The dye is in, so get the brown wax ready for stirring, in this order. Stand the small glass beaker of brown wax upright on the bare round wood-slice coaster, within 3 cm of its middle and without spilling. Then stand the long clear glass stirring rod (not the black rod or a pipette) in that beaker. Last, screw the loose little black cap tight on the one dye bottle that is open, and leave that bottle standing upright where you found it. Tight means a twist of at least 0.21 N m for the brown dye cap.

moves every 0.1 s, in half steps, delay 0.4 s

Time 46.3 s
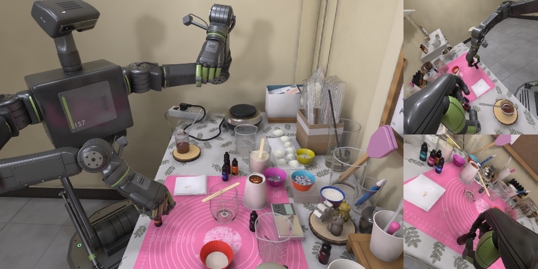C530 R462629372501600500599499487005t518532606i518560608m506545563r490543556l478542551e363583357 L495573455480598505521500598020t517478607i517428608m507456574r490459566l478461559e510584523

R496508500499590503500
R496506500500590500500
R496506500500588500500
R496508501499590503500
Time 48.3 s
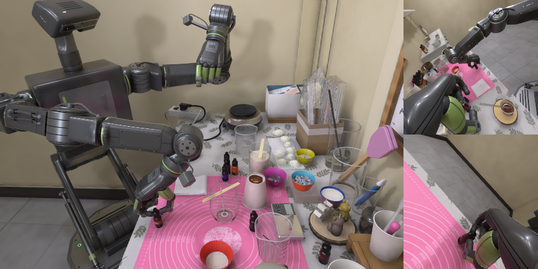C530 R462630374500600500401500489005t518532606i518560608m506545563r490543556l478542551e414572392 L495573455480598505521500598020t517478607i517428608m507456574r490459566l478461559e510584522

hold
hold
hold
R496498501
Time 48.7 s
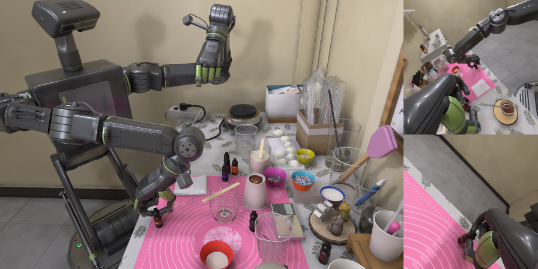C530 R462630374500600500400500492005t518532606i518560608m506545563r490543556l478542551e416573394 L495573454480598505521500598020t517478607i517428608m507456574r490459566l478461559e510584522

hold
hold
hold
Ri502489495
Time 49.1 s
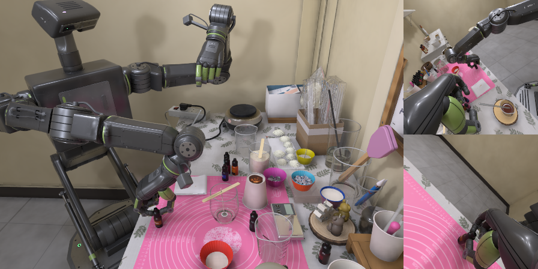C530 R462630374500600500400500492005t518532606i518560608m506545563r490543556l478542551e416572394 L495573454480598505521500598020t517478607i517428608m507456574r490459566l478461559e510584523

Rt500504498i501495498
Rt500499500i500501500
Rt500497501i500503500
Rt500495501i500504500
Rt499492499i499511500m500499504r500499502l500499501
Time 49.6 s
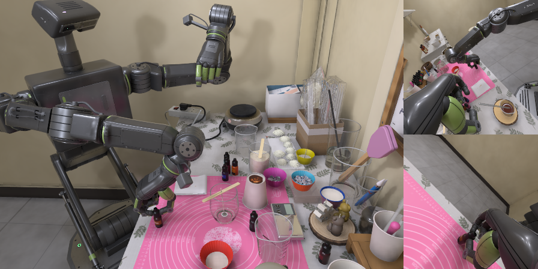C530 R462630374500600500400500492005t518532606i518560608m506545563r490543556l478542551e415572394 L495573455480598505521500598020t517478607i517428608m507456574r490459566l478461559e510584523

Rt499492499m500499507r500500504l501498506
Rt499495500i499506500m500499507r500499504l500499504
Rm500500506r500498506l501499503
R496500500500474500500m500500504l500500502
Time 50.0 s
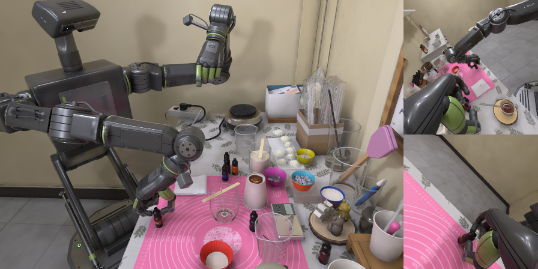C530 R462630374500600500400500492011t518528607i518564608m506545563r490543556l478542551e415572394 L495573454480598505521500598020t517478607i517428608m507456574r490459566l478461559e510584523

R495502498500436500500m500500503r500499504e472480461
R493502498501410502500l501500502e459494443
R496498500502404499500r500500502l501500502e452512437
R497496499502402499500e449514440
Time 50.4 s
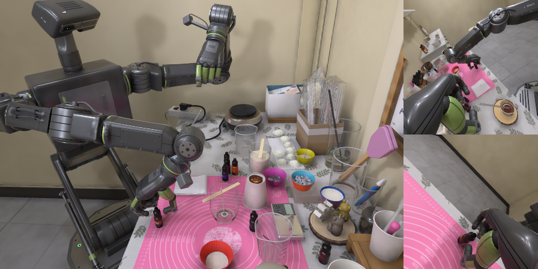C530 R462630374500600500401500490021t517522607i517572608m506543572r490541562l478540555e415572394 L495573455480598505521500598020t517478607i517428608m507456574r490459566l478461559e510584523

R497494499499402498500l500500502
R497496499499402498500
R497496499500402500500
R496496500501402502500
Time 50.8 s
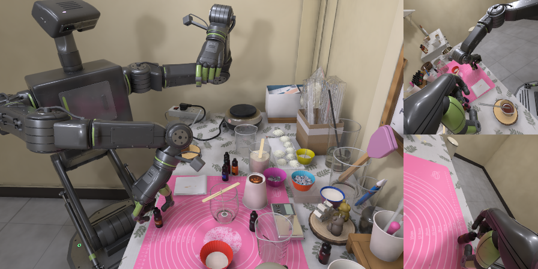C530 R461631373500600501427501431021t517522607i517572608m506543574r490540566l479540558e407570383 L495573454480598505521500598020t517478607i517428608m507456574r490459566l478461559e510584523

R496498500500402500500
R497498499502402499500
R499498498502402499500
R500498500500402500500
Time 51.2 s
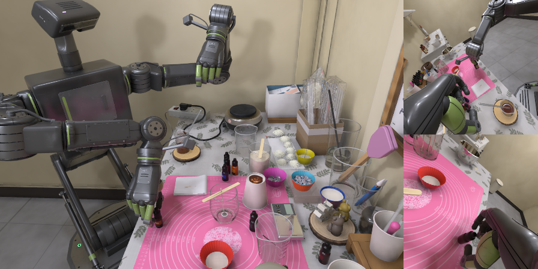C530 R462630373500600500492500400021t517522607i517572608m506543574r490540566l478539560e395567372 L495573455480598505521500598020t517478607i517428608m507456574r490459566l478461559e510584523

R500498500500402500500
R500498500502406499500
R499498498504412499500e452502486
R499498498501428497500e475484497
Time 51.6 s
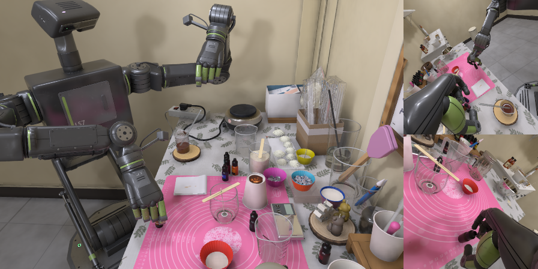C530 R462630372500600500560500420021t517522607i517572608m506543574r490540566l478539560e379564363 L495573454480598505521500598020t517478607i517428608m507456574r490459566l478461559e510584523

R501496497501460497500
hold
hold
hold
